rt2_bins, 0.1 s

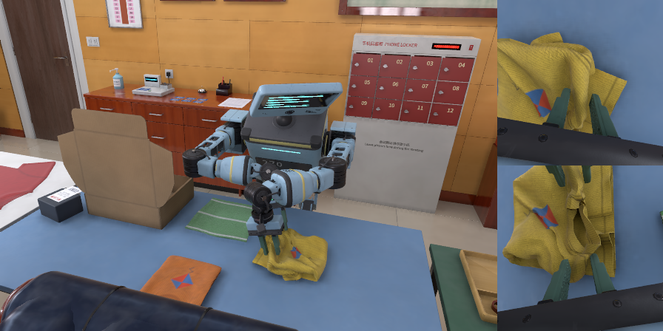R 517 84 800, 47 34 -82, 16 -94 -30, 30. L 657 89 803, 1 26 -97, 0 -97 -26, 30. Base. Camera 1581 301 1536, -87 -28 -41, -31 95 1

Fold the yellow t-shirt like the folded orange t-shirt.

0 128 121 129 128 128 128 184 128 121 128 128 128 128 184 128 128 128
